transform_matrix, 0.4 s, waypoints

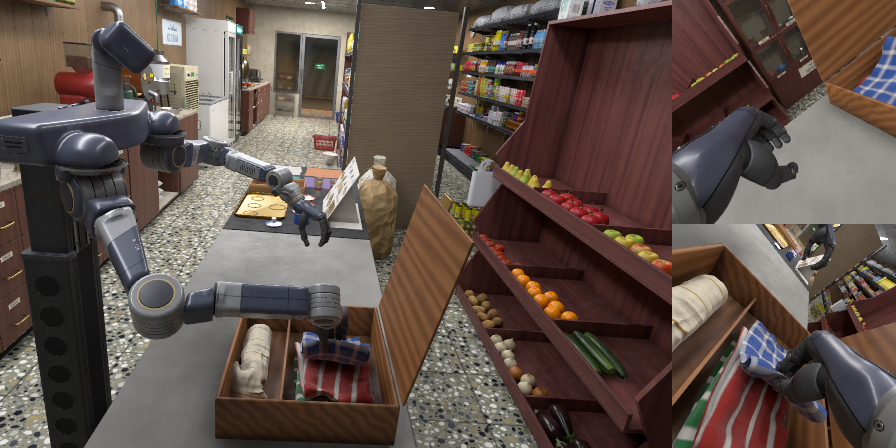R 583 -188 116, 16 17 -97, 1 99 17, 0, tips 15 36 125, 23 50 126, 4 51 127, -13 48 122, -27 49 109. L 536 246 193, 11 -24 -96, -96 24 -17, 30, tips 15 -25 124, 21 -69 125, 4 -69 125, -12 -70 122, -27 -72 109. Base. Camera 537 -1126 745, 4 94 -33, 100 -2 8
right matrix: -0.987 0.009 0.160 0.583 0.036 0.986 0.165 -0.188 -0.156 0.169 -0.973 0.116; gripper: 0.000; thumb: 0.015 0.036 0.125; index: 0.023 0.050 0.126; middle: 0.004 0.051 0.127; ring: -0.013 0.048 0.122; little: -0.027 0.049 0.109
left matrix: -0.274 -0.955 0.112 0.536 -0.940 0.241 -0.242 0.246 0.204 -0.172 -0.964 0.193; gripper: 0.030; thumb: 0.015 -0.025 0.124; index: 0.021 -0.069 0.125; middle: 0.004 -0.069 0.125; ring: -0.012 -0.070 0.122; little: -0.027 -0.072 0.109
base: 0.000 0.000 0.000

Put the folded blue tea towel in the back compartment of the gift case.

right matrix: -0.984 0.004 0.177 0.582 0.038 0.982 0.186 -0.204 -0.173 0.189 -0.967 0.104; thumb: 0.018 0.068 0.111; index: 0.019 0.032 0.117; middle: 0.005 0.040 0.121; ring: -0.012 0.047 0.121; little: -0.027 0.050 0.109
left matrix: -0.269 -0.956 0.114 0.536 -0.943 0.238 -0.233 0.247 0.195 -0.170 -0.966 0.193; gripper: 0.031; thumb: 0.015 -0.024 0.124; middle: 0.004 -0.070 0.125
